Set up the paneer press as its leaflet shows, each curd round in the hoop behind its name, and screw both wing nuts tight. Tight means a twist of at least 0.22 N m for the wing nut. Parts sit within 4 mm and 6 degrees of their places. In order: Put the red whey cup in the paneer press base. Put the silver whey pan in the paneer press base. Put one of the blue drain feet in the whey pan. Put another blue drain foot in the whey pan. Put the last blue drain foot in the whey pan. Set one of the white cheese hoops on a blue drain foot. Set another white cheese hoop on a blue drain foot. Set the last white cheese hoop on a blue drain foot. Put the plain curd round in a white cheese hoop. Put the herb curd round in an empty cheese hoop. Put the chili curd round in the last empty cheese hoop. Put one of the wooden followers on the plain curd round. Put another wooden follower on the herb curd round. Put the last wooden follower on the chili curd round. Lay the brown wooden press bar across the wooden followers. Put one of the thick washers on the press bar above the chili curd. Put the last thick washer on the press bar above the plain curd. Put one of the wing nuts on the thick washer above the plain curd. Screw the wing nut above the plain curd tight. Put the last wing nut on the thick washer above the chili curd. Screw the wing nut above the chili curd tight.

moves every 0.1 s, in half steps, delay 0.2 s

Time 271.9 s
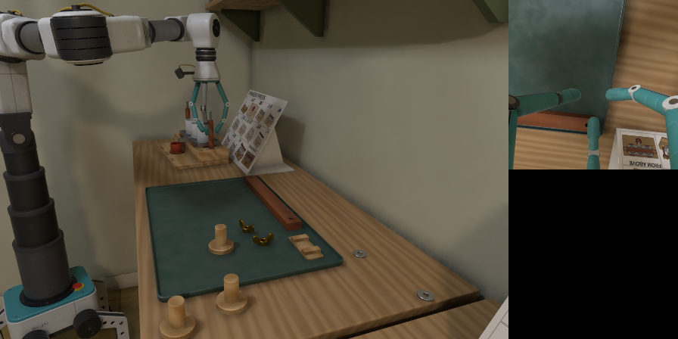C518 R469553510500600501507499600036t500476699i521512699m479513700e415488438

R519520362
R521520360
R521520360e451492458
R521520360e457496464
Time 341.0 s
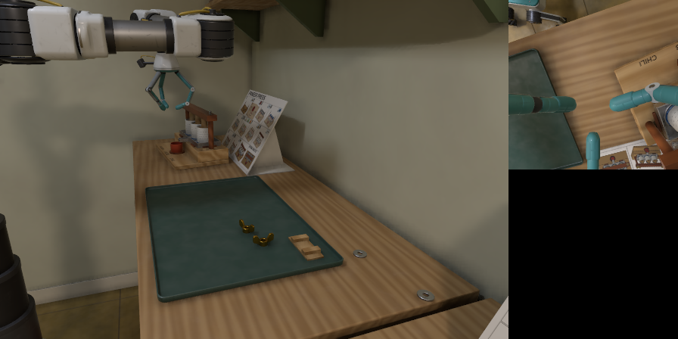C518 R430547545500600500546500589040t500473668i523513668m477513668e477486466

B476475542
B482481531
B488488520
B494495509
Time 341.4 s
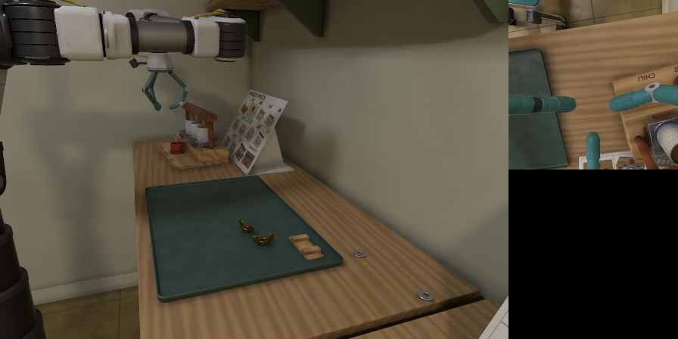C518 R426547545500600500533500595040t500473668i523513668m477513668e483486475

hold
hold
hold
hold
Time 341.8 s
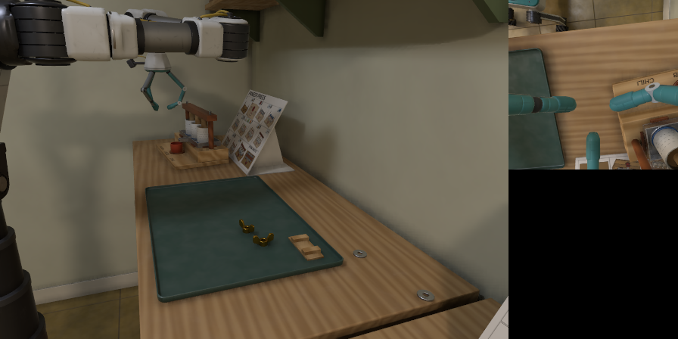C518 R424547544500600500530500595040t500473668i523513668m477513668e484486477

hold
R512502486
R526506474
R550514450
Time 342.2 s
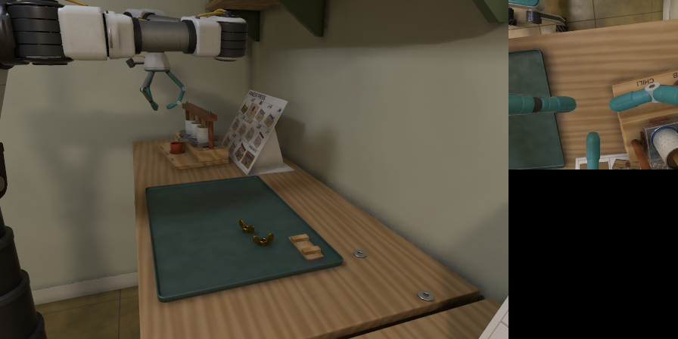C518 R424547544500600500530500595040t500473668i523513668m477513668e484486476

R572522429
R588528413
R596530406
R597530404
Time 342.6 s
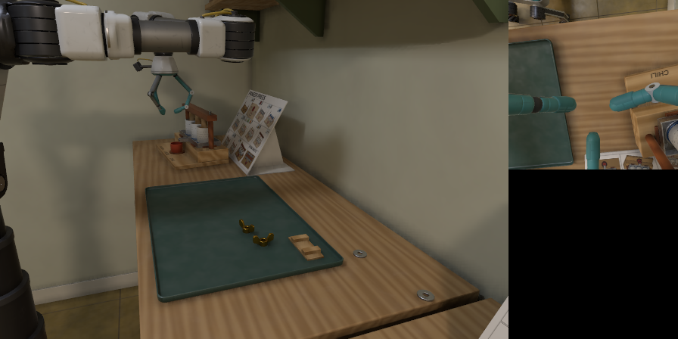C518 R433550536500600500530500595040t500473668i523513668m477513668e489487467

R597530404
R596530406
R599530406
R599530406e499490362
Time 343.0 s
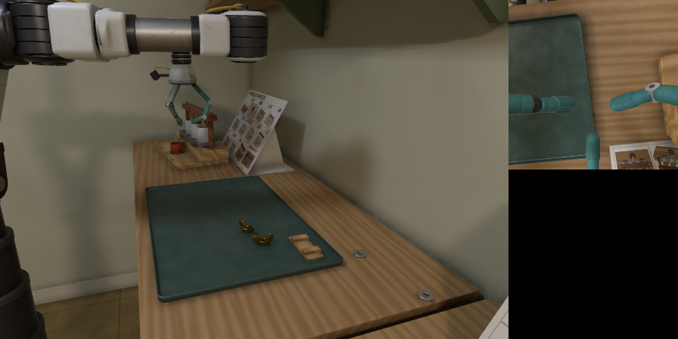C518 R450556521500600501530500595040t500473668i523513668m477513668e496487444

R597530404e491490364
R597532404e484492371
R597532407
R599532406
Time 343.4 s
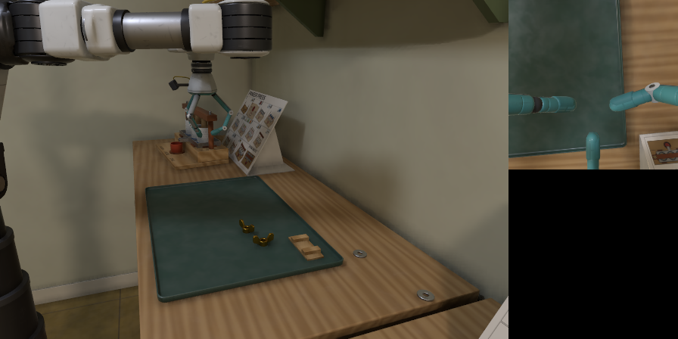C518 R467561505499600501530500595040t500473668i523513668m477513668e496485420

R599530406
R599530406e467486405
R599530406e466494412
R599532406e467496422
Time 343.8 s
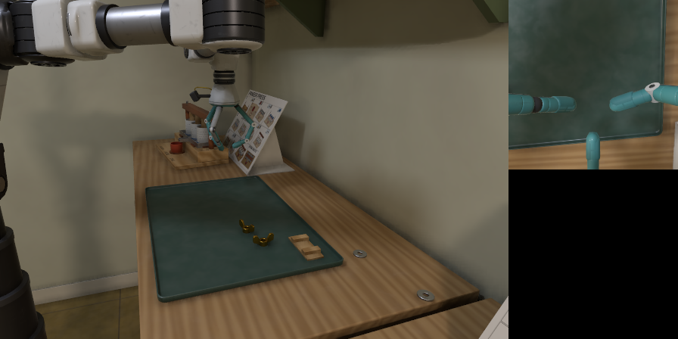C518 R484567490499600500530500595040t500473668i523513668m477513668e492482400

R599532406e469494436
R597532407e470494442
R597532407e473498452
R597530407e476500458
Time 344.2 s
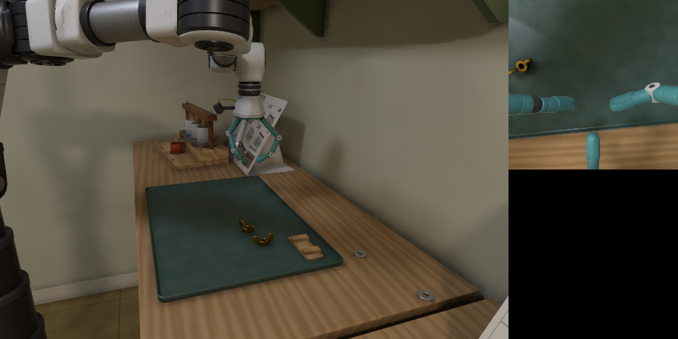C518 R502573474499600500530500595040t500473668i523513668m477513668e486481386

R597530407e482506470
R597530407
R597532407
R597532407
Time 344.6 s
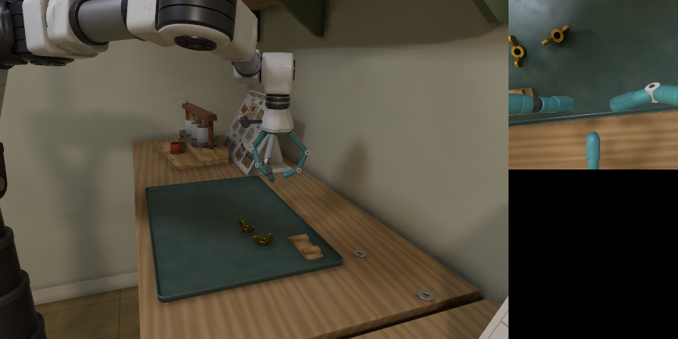C518 R519579459499600500530500595040t500473668i523513668m477513668e482480378

R597532407e500518497
R599532408e505522506
R597532407e509526511
R596534409e517530522
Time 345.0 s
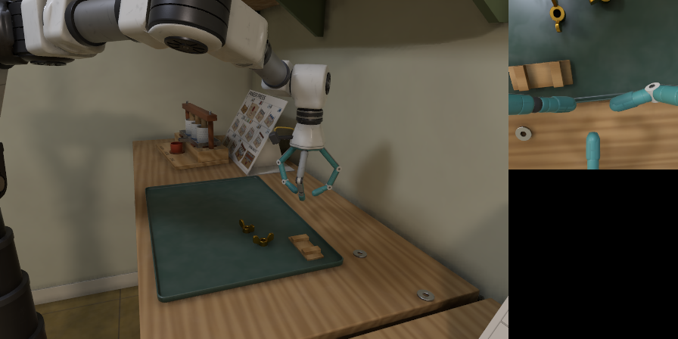C518 R536584443499600501530500595040t500473668i523513668m477513668e480481375

R595538411e521534529
R592546415e525544537
R583550424
R559550444
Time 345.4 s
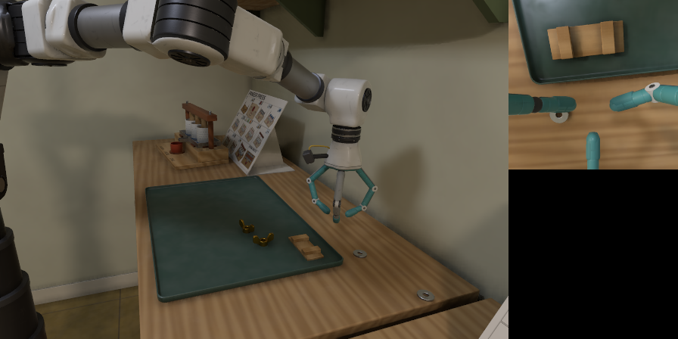C518 R553591427499600501530500595040t500473668i523513668m477513668e481485376

R534544465
R513528485
hold
hold
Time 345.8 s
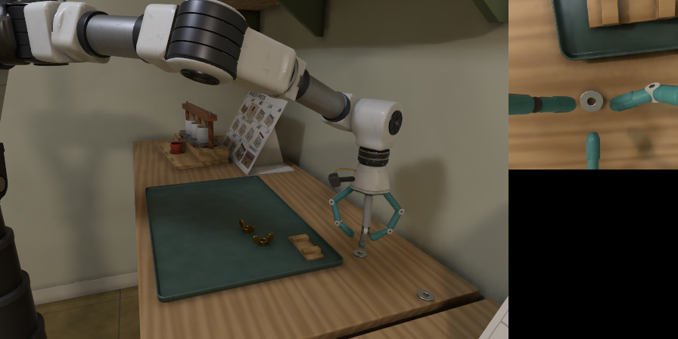C518 R563600418499600501530499595040t500473668i523513668m477513668e484492381

hold
hold
hold
R495496504
R494496505
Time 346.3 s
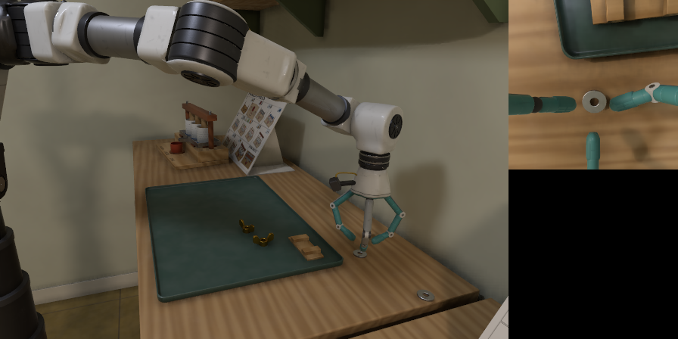C518 R564601418500600500530500595040t500473668i523513668m477513668e484492381

hold
hold
hold
R496504499
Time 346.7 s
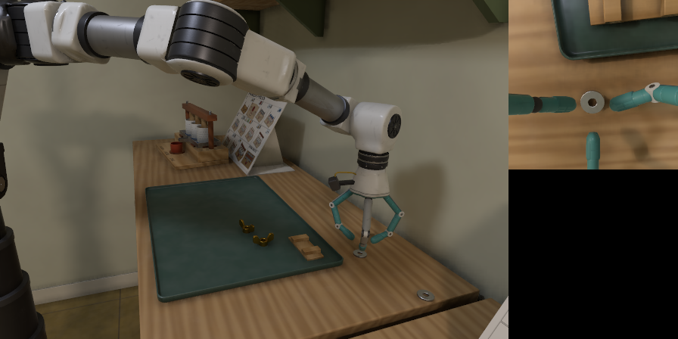C518 R563601418500600500530500595040t500473668i523513668m477513668e484492381

R494510498
R493520500
R494526501
R494526501
R496520502
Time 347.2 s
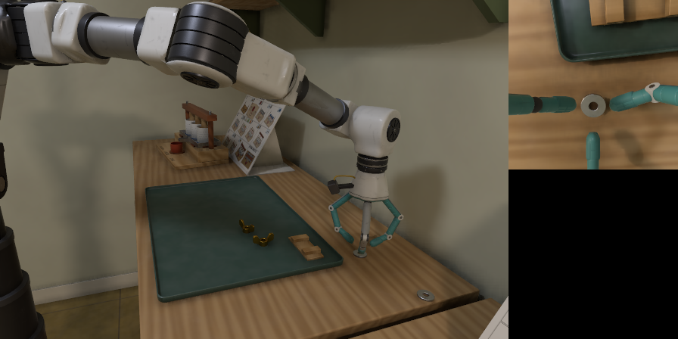C518 R563603418500600500530500595040t500473668i523513668m477513668e484493382

R496514502
R496508502
R497504500
R497502500
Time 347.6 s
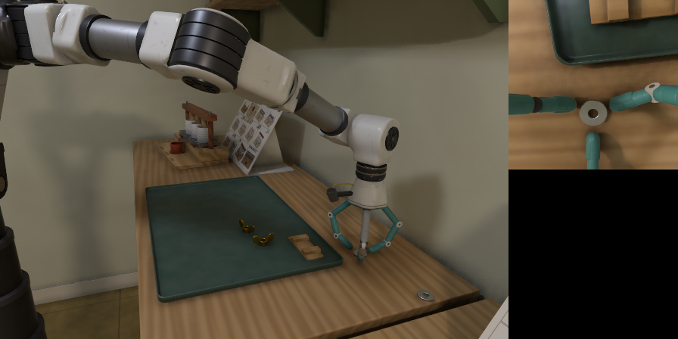C518 R563607418500600500530500595040t500473668i523513668m477513668e485495383

Rt500503500i497499500m503499500
Rt500505500i495498500m505497500
hold
Rt500505500i496497500m505497500
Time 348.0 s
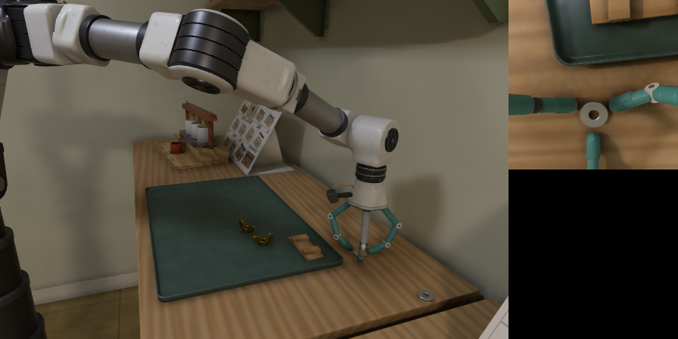C518 R563607418500600500530500595037t500475667i522512668m478513668e485495383

Rt500504501i496497500m505497500
Rt500504501i496497500m505497500
Rt500500501i499500500m501500500
Rt500502499i497499498m503498498
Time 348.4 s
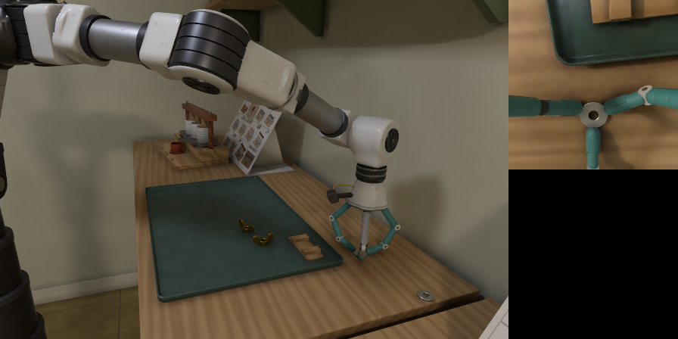C518 R563608418500600500530500595025t500481667i517509668m484509668e485495383

Rt500503497i495497496m505497496
Rt500503498i495497497
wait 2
R495484504
R490468510
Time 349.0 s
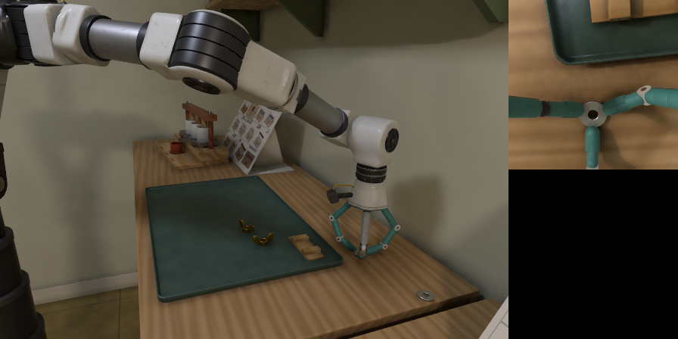C518 R563608418500600500530500595022t500483665i516509667m485508667e485495383

R476446534
R459432562m504499498
R442432589
R433438605499498502500t500503499m504499499e504476508
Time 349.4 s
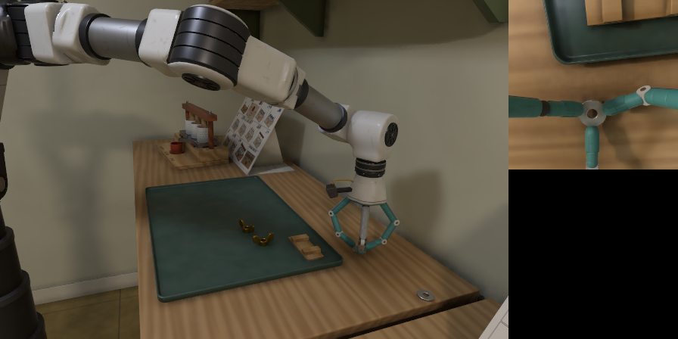C518 R562604420500600500530500595022t500482666i516508667m485507667e484493382

R429446611e508482516
R428452616e514492525
R428458616
R428460616500498500500
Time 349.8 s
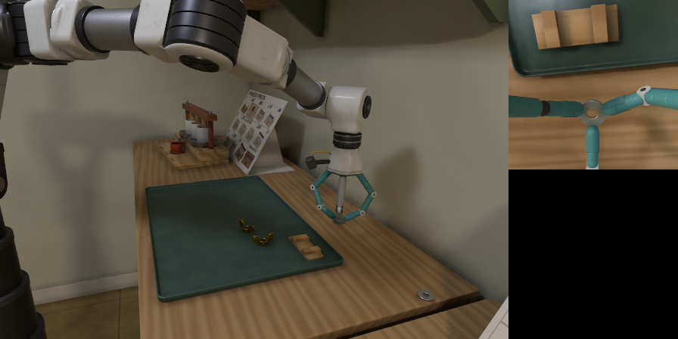C518 R552593435500600500529500596022t500483666i516509667m485508667e484487380

R428460616
R427460617e522496545
R427460617e525502552
R427462617e525508555
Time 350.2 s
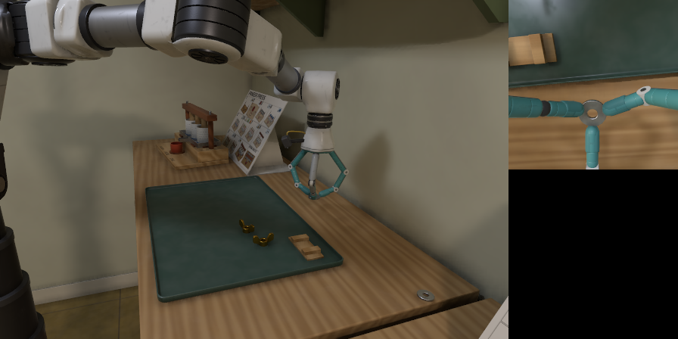C518 R540587455500600500529500596022t500483666i516509667m485508667e486484385

R428460616e529508567
R428462616502498501500e528508571
R428462616e528506578
R428462616e525508579
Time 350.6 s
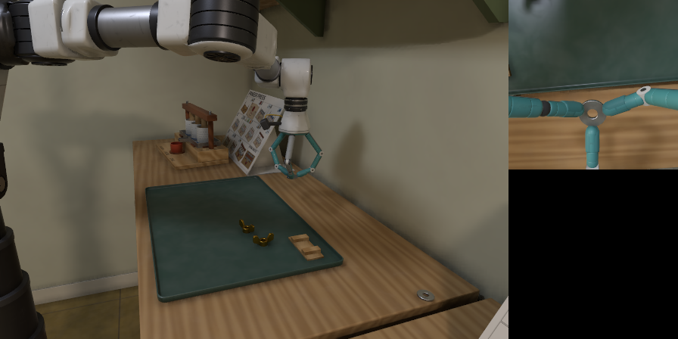C518 R528580474500600500529500596022t500483666i516509667m485508667e490484393

R425460616t500503498i497497499e524506588
R426460614500498500500e523510592
R426460614
R428460616
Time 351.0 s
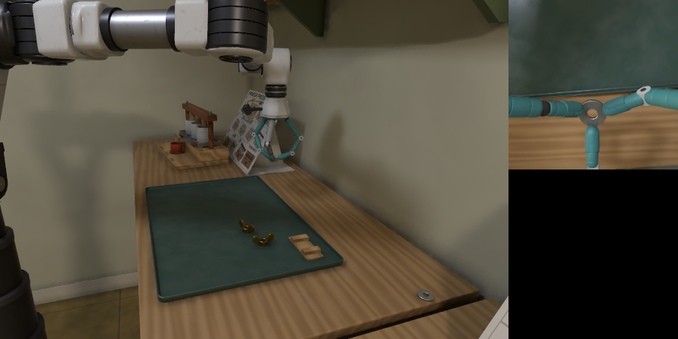C518 R516574494500600500528500596022t500483666i516509667m485508667e494485405

R426462614
R426460614
R426460614502498501500
R427460613
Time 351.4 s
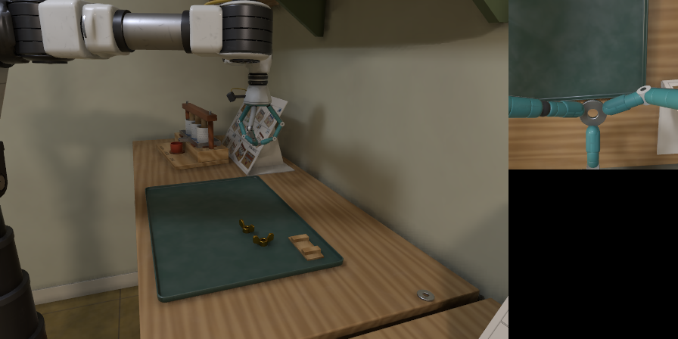C518 R504568513500600500527500596022t500483666i516509667m485508667e496486422

R427460613
R427458613
R427460613
R427460613501498498500
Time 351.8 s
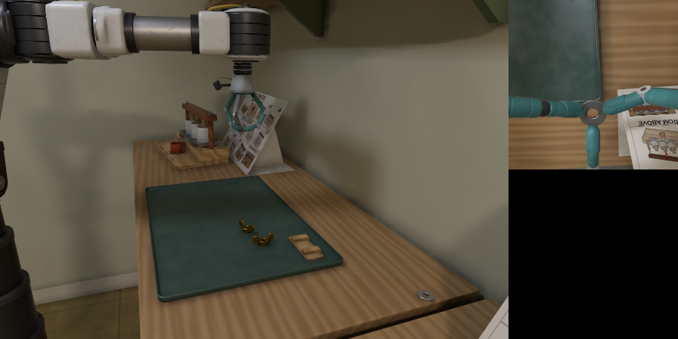C518 R492562533500600500526500597022t500483666i516509667m485508667e496487441

R426460612
R426460612
R426464612
R427468613i496497497m503498499e441490618
